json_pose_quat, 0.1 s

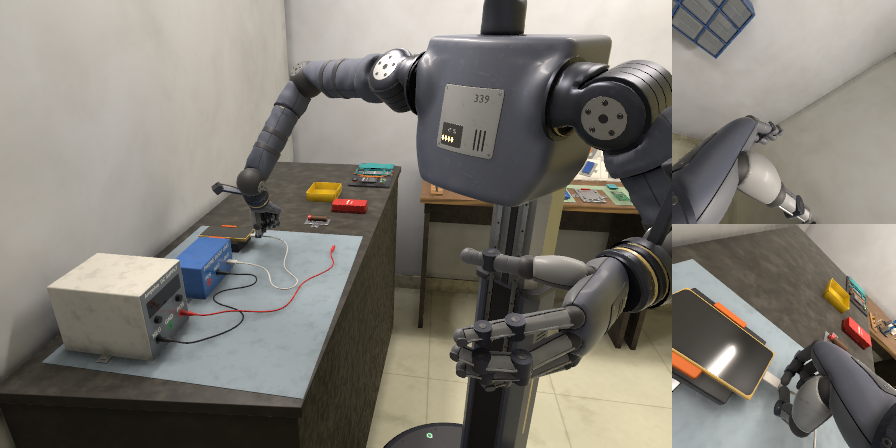R 232 -610 30, 5 3 -100, -72 -69 -6, 0, tips 17 37 107, 19 53 109, 7 45 63, -10 43 56, -22 42 50. L 487 307 379, 60 -80 -5, -78 -60 16, 96, tips 15 12 123, 21 -106 124, 4 -106 125, -13 -107 122, -28 -104 102. Base. Camera 792 523 603, -54 -74 -39, -80 60 -2
{"right": {"position": [0.232, -0.610, 0.030], "rotation": [0.025, -0.919, 0.392, -0.018], "gripper": 0.000, "thumb": [0.017, 0.037, 0.107], "index": [0.019, 0.053, 0.109], "middle": [0.007, 0.045, 0.063], "ring": [-0.010, 0.043, 0.056], "little": [-0.022, 0.042, 0.050]}, "left": {"position": [0.487, 0.307, 0.379], "rotation": [0.356, 0.671, -0.270, 0.591], "gripper": 0.096, "thumb": [0.015, 0.012, 0.123], "index": [0.021, -0.106, 0.124], "middle": [0.004, -0.106, 0.125], "ring": [-0.013, -0.107, 0.122], "little": [-0.028, -0.104, 0.102]}, "base": [0.000, 0.000, 0.000]}

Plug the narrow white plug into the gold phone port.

{"right": {"position": [0.234, -0.611, 0.030], "rotation": [0.025, -0.920, 0.391, -0.017], "gripper": 0.004, "thumb": [0.016, 0.032, 0.107], "index": [0.018, 0.058, 0.109], "middle": [0.007, 0.046, 0.063], "ring": [-0.010, 0.043, 0.055]}, "left": {"position": [0.488, 0.306, 0.378]}}
